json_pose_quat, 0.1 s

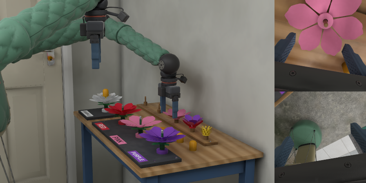R 547 -372 362, 0 0 -100, 0 -100 0, 110. L 821 145 62, 0 0 -100, 39 -92 0, 90. Camera 612 -1721 565, 4 98 -21, 100 -4 -1
{"right": {"position": [0.547, -0.372, 0.362], "rotation": [0.000, 1.000, 0.000, -0.001], "gripper": 0.110}, "left": {"position": [0.821, 0.145, 0.062], "rotation": [0.001, 0.980, 0.199, 0.001], "gripper": 0.090}}

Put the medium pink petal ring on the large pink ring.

{"right": {"rotation": [0.001, 1.000, 0.000, -0.001]}, "left": {"position": [0.822, 0.145, 0.061], "rotation": [0.001, 0.980, 0.198, 0.000], "gripper": 0.066}}
